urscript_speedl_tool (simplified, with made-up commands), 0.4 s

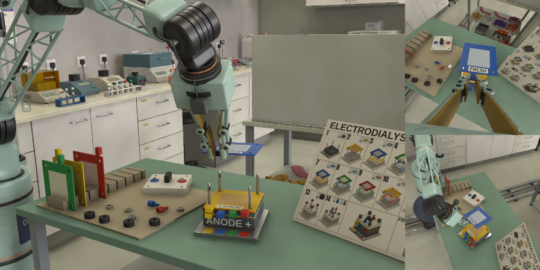R 28 307 1125, 15 85 51, 96 0 -28, 16. Base. Camera 1397, -1 23 97, 100 3 0

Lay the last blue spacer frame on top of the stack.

speedl(in_tool([-0.019, 0.000, 0.028, 0.00, 0.00, 0.00]), a=5)
rq_move(239)
set_base([0.000, 0.000, 0.000])
